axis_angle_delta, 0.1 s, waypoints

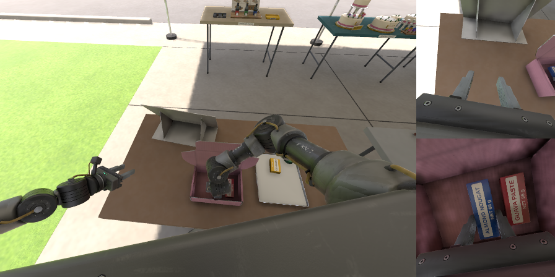R 361 -105 818, 23 -7 -97, -26 -97 1, 39. L 469 296 979, 61 -43 -67, -57 -82 0, 48. Base. Head -10 54. Camera 123 -12 1615, 58 -10 -81, -17 -98 0

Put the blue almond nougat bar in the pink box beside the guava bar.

right position: 0.0 -0.1 -1.7; rotation: 0.68 0.48 0.56 0.4; gripper: 4.9
left position: 0.0 0.0 0.0
base: 0.0 0.0 0.0
head: 0.1 -0.1
